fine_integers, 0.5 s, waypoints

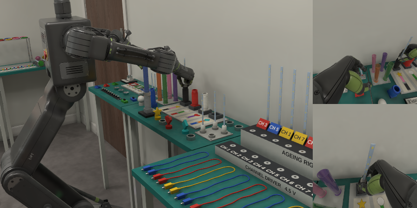R 596 114 868, 14 45 -88, 95 -30 0, 6, tips 15 32 124, 15 61 125, 7 45 63, -10 43 56, -22 42 51. L 461 320 944, 15 -48 -86, -95 -30 0, 21, tips 15 -21 124, 15 -72 125, 6 -43 74, -9 -40 66, -21 -39 60. Base. Camera -184 -1518 1352, 34 89 -31, 93 -37 -6
59626,11361,86828,-22543,-16568,-5643,560,1527,3227,12419,1546,6116,12503,687,4457,6312,-1006,4328,5565,-2179,4152,5091,46083,32045,94444,22323,-16336,6009,2144,1530,-2143,12427,1532,-7235,12520,643,-4340,7374,-948,-4023,6618,-2093,-3872,5979,0,0,0

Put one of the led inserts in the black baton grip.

59472,10907,86924,-22555,-16569,-5635,1111,1526,2776,12427,1545,6556,12527,684,4465,6313,-1020,4358,5540,-2139,4150,5094,53064,29538,94256,25685,-15789,2690,2125,1526,-2154,12428,1530,-7203,12516,640,-4388,7353,-951,-4030,6625,-2072,-3865,5978,1,-5,-3
